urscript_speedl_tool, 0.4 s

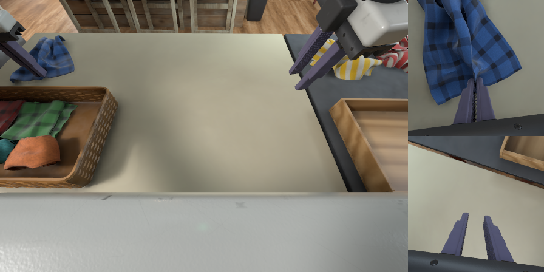R 209 241 289, 0 98 21, 17 21 -96, 30. L -531 349 440, 0 100 9, 100 0 5, 4. Base. Head 0 60. Camera 1147, 0 87 50, 100 0 0

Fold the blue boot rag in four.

speedl(in_tool([0.000, 0.000, 0.000, 0.00, 0.00, 0.00]), a=5) # right
rq_move(195) # right
speedl(in_tool([0.007, 0.002, -0.138, 0.00, 0.05, 0.02]), a=5) # left
rq_move(243) # left
set_base([0.000, 0.000, 0.000])
set_head([0.00, 0.00])
